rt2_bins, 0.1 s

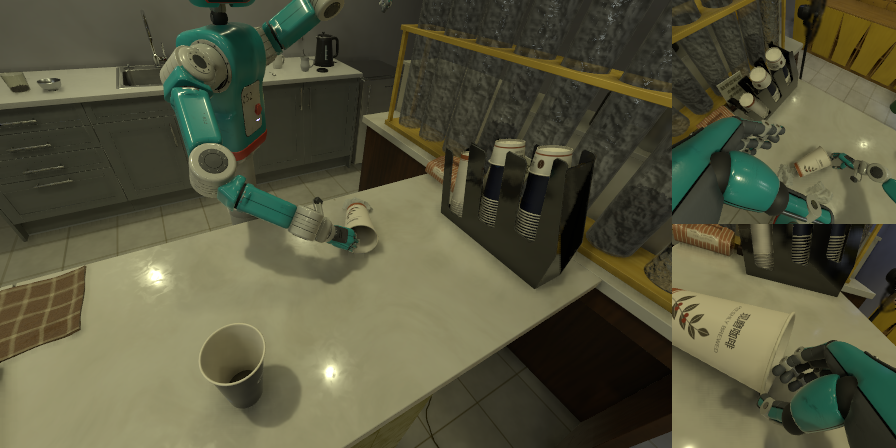R 392 -172 1053, -9 54 -84, 98 19 1, 18, tips 10 18 81, 14 46 82, 3 48 82, -8 47 80, -18 49 72. L 351 42 1531, -11 -73 -67, -88 -25 41, 63, tips 10 8 81, 14 -69 82, 3 -70 83, -8 -70 80, -19 -69 68. Camera 498 -705 1568, -18 74 -65, 96 29 6

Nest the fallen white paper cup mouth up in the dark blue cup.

0 127 131 126 128 128 128 184 128 131 129 128 124 129 128 125 129 128 126 128 128 125 128 128 128 128 128 128 128 0 128 128 128 128 128 128 128 128 128 128 128 128 128 128 128
